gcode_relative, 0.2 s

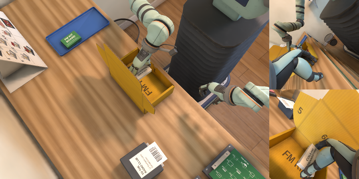R 511 -16 113, 0 0 -100, 100 -5 0, 73, tips 13 -5 105, 18 81 106, 4 80 105. L 398 244 130, 12 0 -99, -2 100 0, 35, tips 13 -15 104, 18 -63 105, 3 -63 105. Base. Camera 816 319 979, -25 -31 -92, -76 65 -1

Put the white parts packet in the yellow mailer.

T1 G91 G1 X0.0 Y-0.2 Z-19.1 A0.0 B0.0 C0.5 S57.7
